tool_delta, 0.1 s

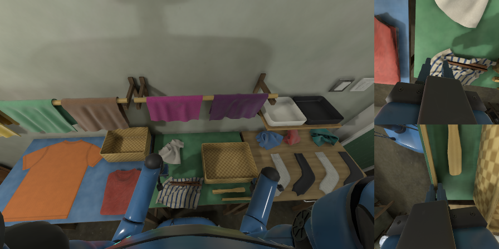R 368 876 180, -5 98 -21, -5 21 98, 8. L -142 803 274, 0 100 8, 100 0 5, 30. Base. Head -3 52. Camera 1684, 0 78 62, 100 0 0

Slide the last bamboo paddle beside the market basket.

R499503500500499499515 L500500500 B500500500
